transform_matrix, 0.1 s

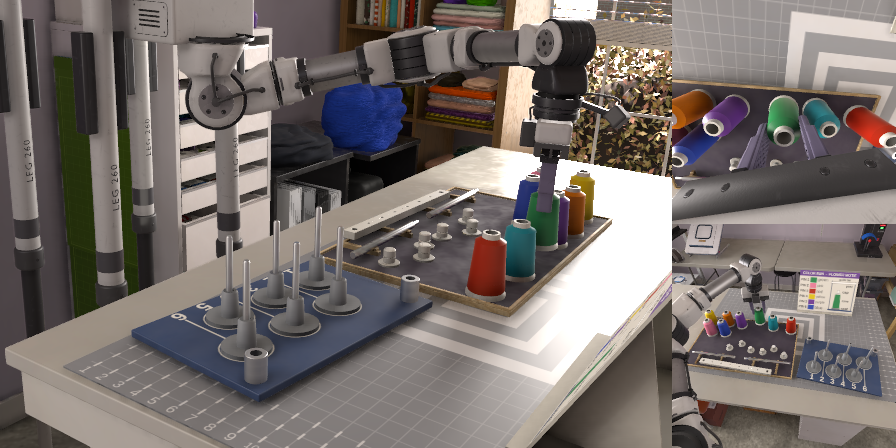R 844 59 110, 0 -1 -100, 35 -94 1, 40. Base. Camera 1244 -1022 436, -55 77 -32, 81 59 4
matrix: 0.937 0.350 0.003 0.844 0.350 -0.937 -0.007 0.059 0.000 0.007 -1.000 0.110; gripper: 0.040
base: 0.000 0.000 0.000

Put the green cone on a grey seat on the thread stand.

matrix: 0.937 0.349 0.002 0.842 0.349 -0.937 -0.007 0.056 0.000 0.008 -1.000 0.161; gripper: 0.001
